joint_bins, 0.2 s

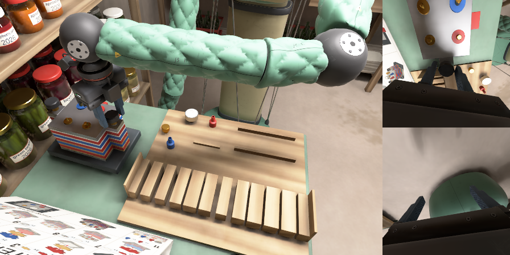R joints 23 -4 126 27 105 47 9, 267 -297 198, -36 34 -87, -87 -46 18, 110. L joints 65 6 -73 82 63 -99 145, 778 -193 994, 0 0 -100, -97 26 0, 43. Torso joints 818. Base. Camera 1115 158 1441, -62 -25 -74, -37 93 -1

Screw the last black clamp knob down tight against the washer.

128 128 128 128 128 128 128 255 128 128 129 127 128 127 130 68 128 128 128 128
